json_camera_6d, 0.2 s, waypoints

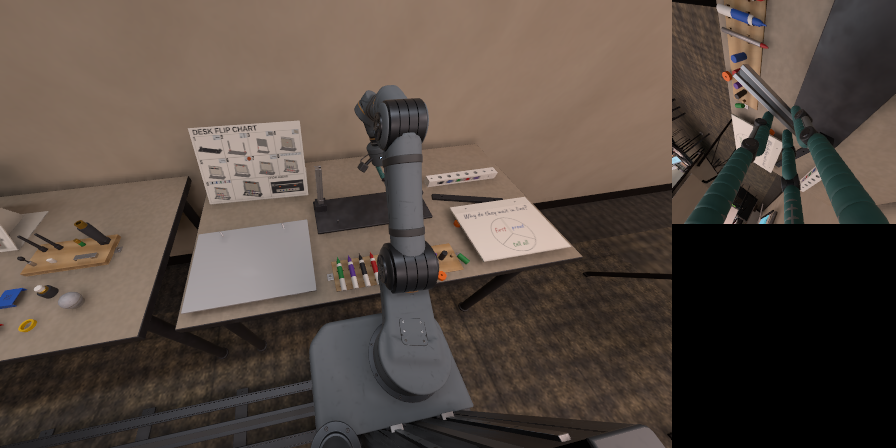R 221 -108 808, 41 74 54, -84 8 54, 33. Base. Camera 734, 0 -61 -79
{"arm": {"position": [0.221, -0.108, 0.808], "rotation": [-0.358, 0.673, -0.647, -0.837, 0.076, 0.542], "gripper": 0.033}, "base": [0.000, 0.000, 0.000]}

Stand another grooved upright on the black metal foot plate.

{"arm": {"position": [0.228, -0.120, 0.807], "rotation": [-0.232, 0.660, -0.714, -0.842, 0.232, 0.488], "gripper": 0.000}, "base": [0.000, 0.000, 0.000]}
